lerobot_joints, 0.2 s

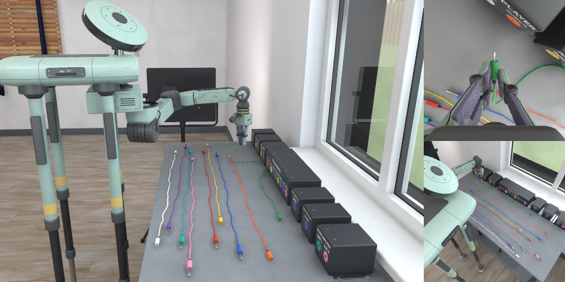R joints -69 98 84 92 -98 -95 -49, 732 202 82, 2 0 -100, 41 -91 1, 10. Torso joints 591. Base. Camera 155 -1431 597, 24 93 -29, 97 -25 0
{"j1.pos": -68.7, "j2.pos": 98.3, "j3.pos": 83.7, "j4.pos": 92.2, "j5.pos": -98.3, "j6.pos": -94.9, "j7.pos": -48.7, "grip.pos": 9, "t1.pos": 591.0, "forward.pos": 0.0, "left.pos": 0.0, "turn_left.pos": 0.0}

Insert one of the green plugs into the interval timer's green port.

{"j1.pos": -68.2, "j2.pos": 98.7, "j3.pos": 83.2, "j4.pos": 96.5, "j5.pos": -99.4, "j6.pos": -95.0, "j7.pos": -44.2, "grip.pos": 0, "t1.pos": 590.3, "forward.pos": -0.1, "left.pos": 0.0, "turn_left.pos": 0.0}
